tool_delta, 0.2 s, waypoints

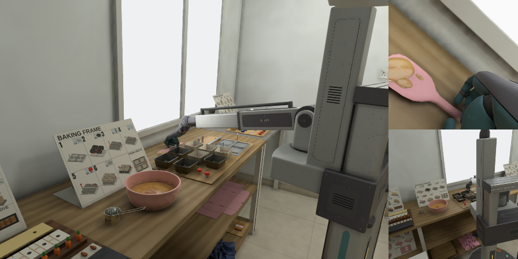R -123 573 1663, 0 100 0, -87 0 49, 11, tips 17 26 104, 18 69 105, 6 36 87, -9 32 78, -18 32 70. Base. Camera 570, 1 25 97, 100 -4 0

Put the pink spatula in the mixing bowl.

R500500500500500500496t500504500i500496500m500500500r500500499l501500500
